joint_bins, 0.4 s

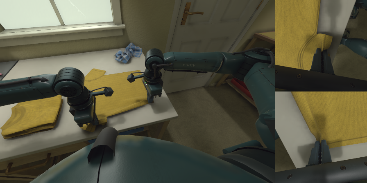R joints 80 43 -87 114 -96 90 -20, 392 -149 821, -5 0 -100, 100 2 -5, 4. L joints 84 37 -91 125 85 -89 -2, 331 102 832, -3 0 -100, -100 -1 3, 3. Torso joints 302. Base. Head -14 49. Camera 105 -19 1228, 64 -16 -75, -24 -97 0

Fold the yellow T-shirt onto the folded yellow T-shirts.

134 117 134 99 161 148 112 7 141 123 144 98 164 110 105 7 128 128 128 128 128 128
